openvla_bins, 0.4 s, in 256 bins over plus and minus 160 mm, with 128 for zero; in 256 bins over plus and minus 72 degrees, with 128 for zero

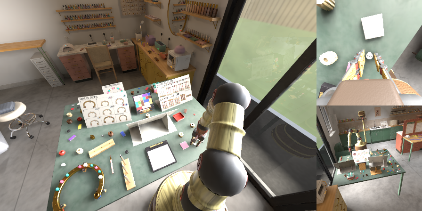R 309 321 977, 0 69 72, 77 46 -44, 32. Base. Camera 950, 0 -70 -72

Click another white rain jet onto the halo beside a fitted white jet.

128 128 128 128 128 128 0 128 128 128
